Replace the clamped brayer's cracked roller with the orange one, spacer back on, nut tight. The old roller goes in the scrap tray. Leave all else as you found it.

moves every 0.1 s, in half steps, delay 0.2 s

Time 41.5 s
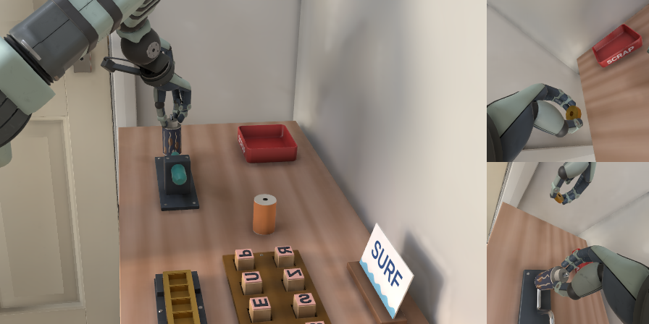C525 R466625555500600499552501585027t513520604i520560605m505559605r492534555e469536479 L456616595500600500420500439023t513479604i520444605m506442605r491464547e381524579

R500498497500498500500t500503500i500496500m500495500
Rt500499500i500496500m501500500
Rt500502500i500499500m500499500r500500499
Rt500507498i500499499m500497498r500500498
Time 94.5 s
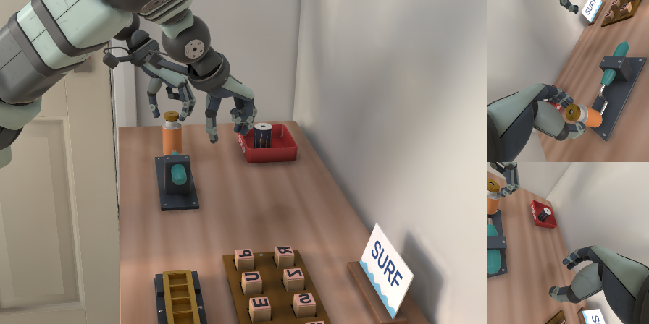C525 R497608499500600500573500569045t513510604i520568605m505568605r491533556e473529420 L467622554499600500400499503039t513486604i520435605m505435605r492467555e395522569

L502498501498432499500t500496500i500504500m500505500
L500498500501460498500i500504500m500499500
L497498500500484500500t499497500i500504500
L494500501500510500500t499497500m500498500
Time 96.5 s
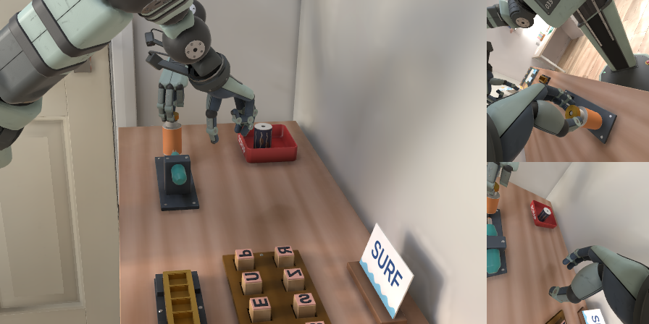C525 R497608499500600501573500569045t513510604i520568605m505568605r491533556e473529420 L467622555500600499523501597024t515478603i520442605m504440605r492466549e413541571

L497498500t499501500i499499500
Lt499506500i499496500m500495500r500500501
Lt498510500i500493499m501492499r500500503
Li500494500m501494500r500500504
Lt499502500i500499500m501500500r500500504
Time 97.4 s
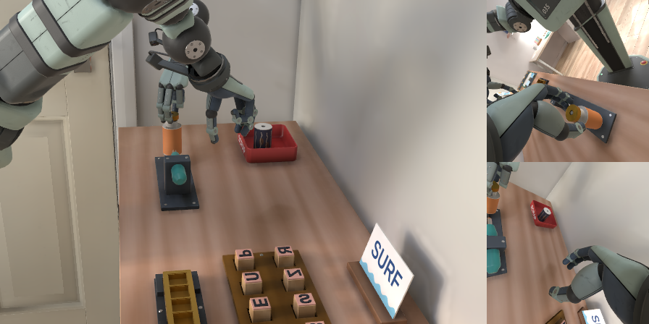C525 R497608499500600501573500569045t513510604i520568605m505568605r491533556e473529420 L468622555500600500511500599038t513486604i520435605m505434605r492466554e410538572

L496498499500404500500
L498498499500404500500
L498498499500402500500e459468500
L500498497501406498500
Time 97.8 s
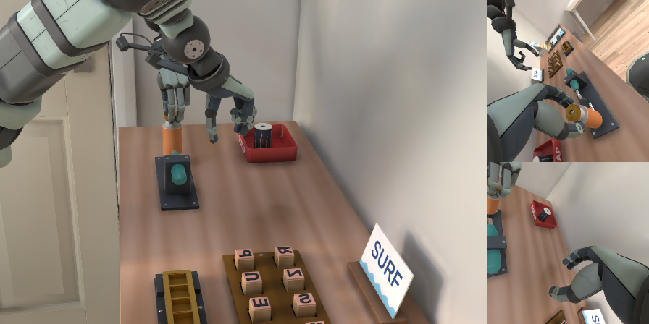C525 R497608499500600501573500569045t513510604i520568605m505568605r491533556e473529420 L467622555499600500444500583038t513486604i520436605m505435605r492466556e398529575

L498500499501404498500
L500498497500404500500
L500498497500404500500
L500498497500404500500
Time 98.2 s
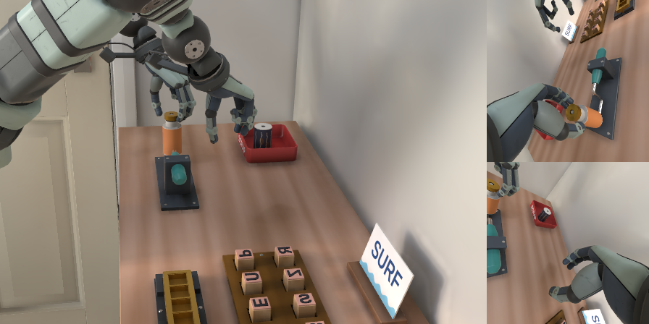C525 R497608499500600500573500569045t513510604i520568605m505568605r491533556e473529420 L467622554499600500403500525038t513486604i520436605m505435605r492466556e395522569

L500498497500404500500
L501498498501404498500t500501500
L500498500501428498500t500497500i500503500m500503500
L500498500501464498500t500494500i500506500m500507500
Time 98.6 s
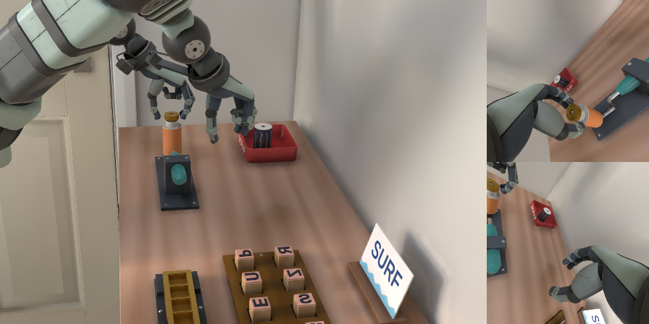C525 R497608499500600501573500569045t513510604i520568605m505568605r491533556e473529420 L467622554499600500410499456038t513486604i520436605m505435605r492466556e404518548

Lt500490500i500509500m500510500
L495500503t500497500i500502500m500503500
L496500502499498502500t501491498i500503499m500503498r500500499
Lt502478493i499510497m500509496r500500497
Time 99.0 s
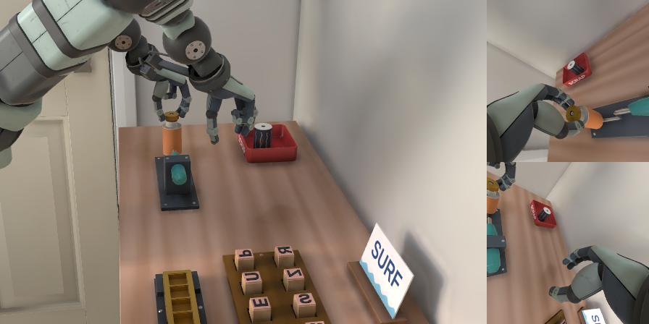C525 R497608499500600501573500569045t513510604i520568605m505568605r491533556e473529420 L468622554500600500424501436026t513480604i520442605m505441605r492466556e406518543

Lt504466485i498518494m499516493
L497498500
Lt504466484i497520494m500518493r500500498
Li497520493r500500498
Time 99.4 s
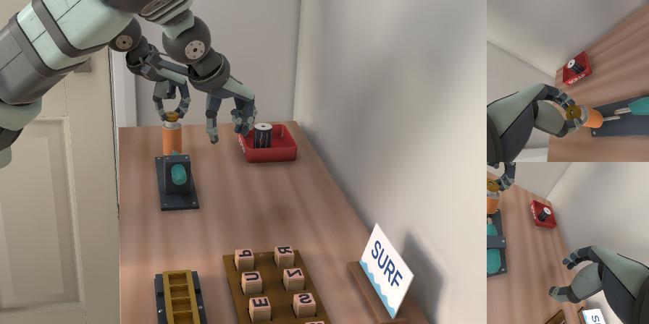C525 R497608499500600501573500569045t513510604i520568605m505568605r491533556e473529420 L467622554499600500424500435021t513476603i520443605m504442604r492466553e407518543

Lt504466483r500500498
L497498500500522500500r500500498
L496498502498556499500
L496500502498580499500m499518492r500500498
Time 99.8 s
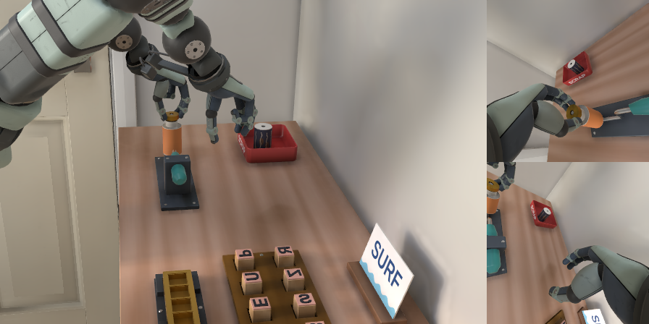C525 R497608499500600501573500569045t513510604i520568605m505568605r491533556e473529420 L467622554499600500423500436021t513477604i520443605m506443605r492466551e406518545

L496500502498586499500
L496500502501580498500
L496500502501568498500r500499499
L496498502500560500500e483526556
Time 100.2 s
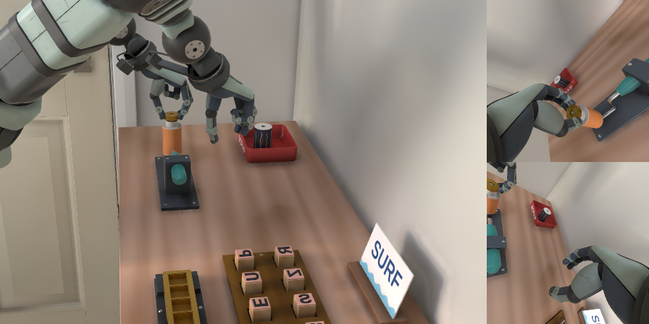C525 R497608499500600501573500569045t513510604i520568605m505568605r491533556e473529420 L467622554500600499402500480021t513477604i520443605m505443605r492466549e399519559

L497500500500556500500
L497500500500556500500
L497500500500556500500r499499499
L497500500500548500500
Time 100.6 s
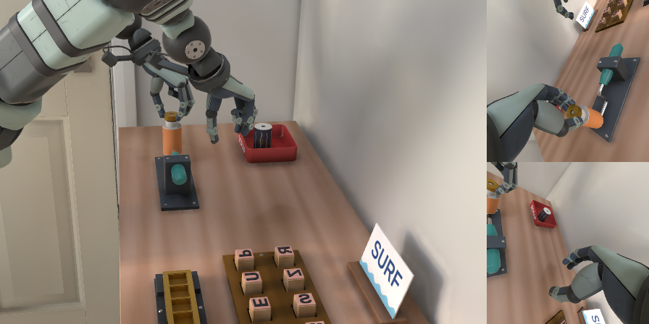C525 R497608499500600501573500569045t513510604i520568605m505568605r491533556e473529420 L467622554500600500405501531021t515477604i520443605m505444604r492465548e394524572

L496498499500532500500
L496498499500522500500
L496498499500496500500t497466483m500516493
hold
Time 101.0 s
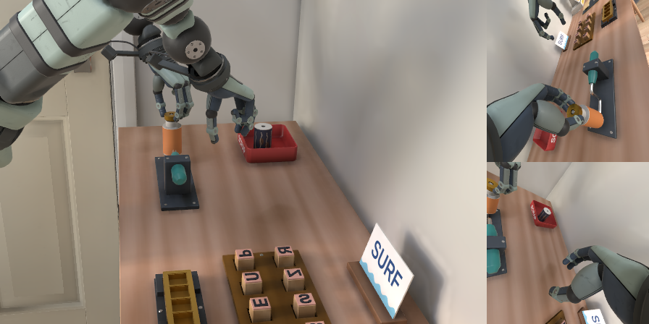C525 R497608499500600501573500569045t513510604i520568605m505568605r491533556e473529420 L468622555500600500419500558020t518476604i520443605m505444604r491464547e395527575

hold
hold
hold
L497498500500498500500t498475490i498515495m500512495
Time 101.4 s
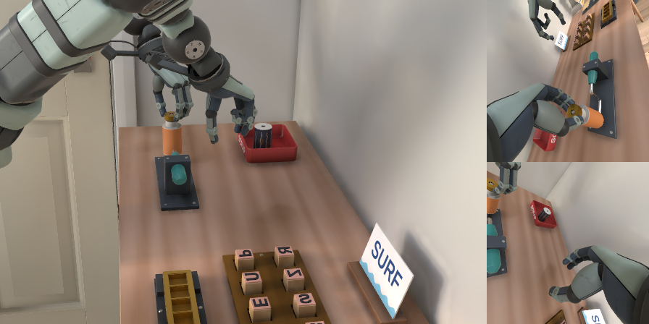C525 R497608499500600501573500569045t513510604i520568605m505568605r491533556e473529420 L467622555500600500417500555021t517476604i520443605m505444605r491464547e395527574

L497498500500496500500t499492498i499504499m500504499
L497498500500494500500t500501500i500499500m500499500
L497496500
L498478499500502500500
L497456500500504500500t499500500i500500499m500500499
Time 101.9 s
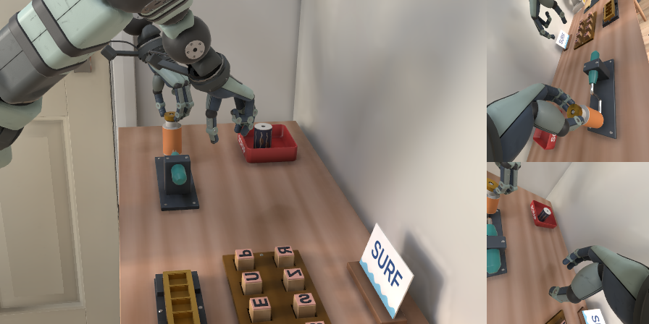C525 R497608499500600501573500569045t513510604i520568605m505568605r491533556e473529420 L467622555500600500415500553024t517478604i520440605m505442605r491464547e395526574

L493430502501500498500t500503500i500498500m500498500
L488418505500492500500t498508500i500493500m500493500r500501504
L484422507500486500500t497511501i500490501m500490501r501502505
L481432510500482500500t497512500i500489500m500488500r501502506
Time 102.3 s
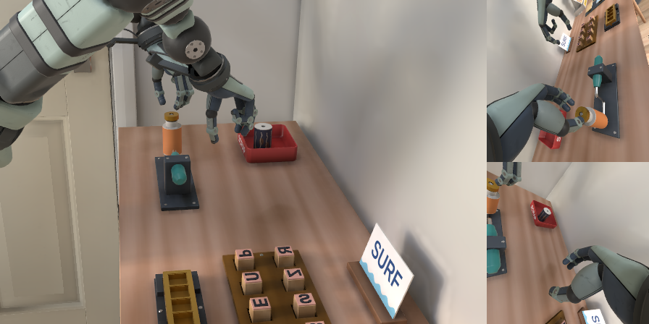C525 R497608499500600501573500569045t513510604i520568605m505568605r491533556e473529420 L467611555501600500415500553027t517480604i520439605m505441605r491464547e388520571

L484450510500484500500t498510500i500491500m500491500r500501504
L488466508500488500500i500495500r500500503
L492484504t499503500i500499500
hold
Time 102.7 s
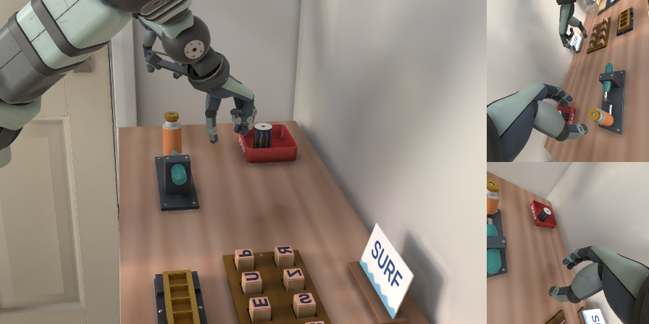C525 R497608499500600501573500569045t513510604i520568605m505568605r491533556e473529420 L464598557501600500410501543053t514493604i520427605m505428605r492466554e379515568

Lr500500501
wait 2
L498498499
hold
L500498497
hold
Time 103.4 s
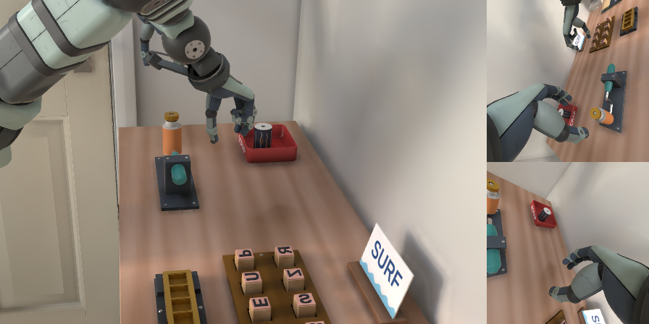C525 R497608499500600501573500569045t513510604i520568605m505568605r491533556e473529420 L463597557500600500409500542055t513495604i520427605m505427605r492466555e379514568

hold
hold
hold
hold
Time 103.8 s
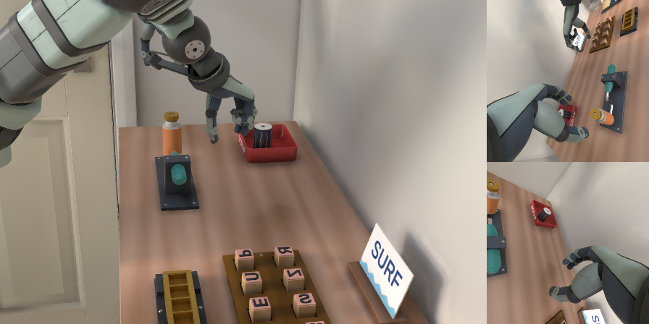C525 R497608499500600501573500569045t513510604i520568605m505568605r491533556e473529420 L463597557500600500409500542055t513495604i520427605m505427605r492466555e379514568

hold
hold
hold
hold
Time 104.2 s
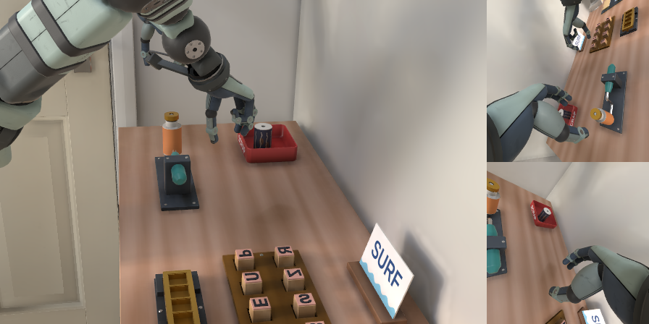C525 R497608499500600501573500569045t513510604i520568605m505568605r491533556e473529420 L463597557500600500409500542055t513495604i520427605m505427605r492466555e379514568

hold
hold
hold
hold
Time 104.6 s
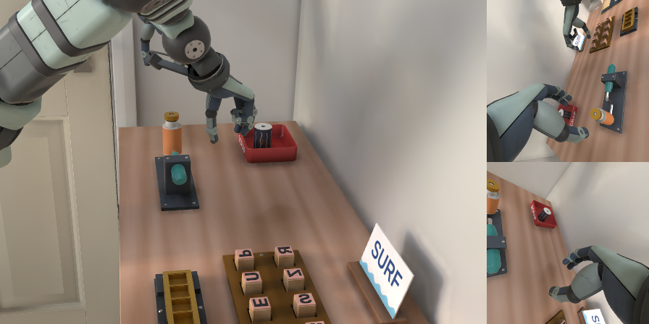C525 R497608499500600501573500569045t513510604i520568605m505568605r491533556e473529420 L463597557500600500409500542055t513495604i520427605m505427605r492466555e379514568

done
